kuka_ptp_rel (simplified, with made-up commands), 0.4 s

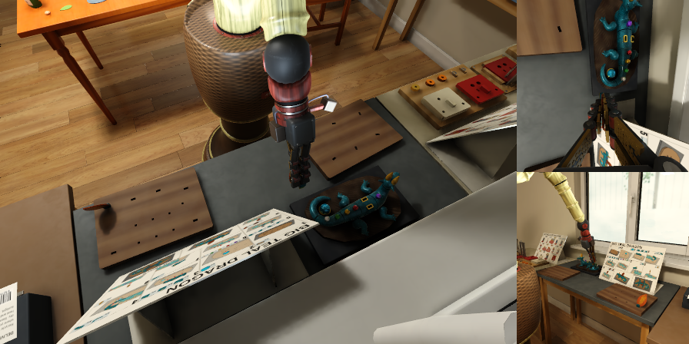R joints 21 15 29 104 19 13 61, 593 -193 137, 34 -5 -94, 92 -16 35, 2. Torso joints 195. Camera 806 -441 694, -43 27 -86, 56 83 -2

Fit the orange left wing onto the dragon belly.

PTP_REL {A1 -10.71, A2 6.71, A3 -5.86, A4 -4.66, A5 -16.76, A6 2.85, A7 25.85}
GRIP(0.3)
